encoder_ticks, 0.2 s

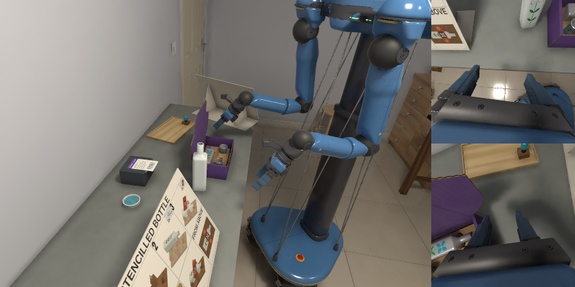R joints 9 -17 121 -23 -73 -144, 416 -356 122, 42 -45 -79, -71 -71 3, 50. L joints -1 -16 124 11 -73 142, 455 169 141, 56 -19 -81, -57 -80 -20, 94. Torso joints 733. Base. Camera 916 859 773, -32 -80 -51, -94 35 5
2155,1851,3422,1785,1220,407,50,2036,1868,3457,2172,1212,3666,94,733,0,0,2048

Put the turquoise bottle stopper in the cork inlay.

2278,1894,3385,1823,1248,325,50,2035,1869,3456,2170,1212,3667,94,733,0,0,2048
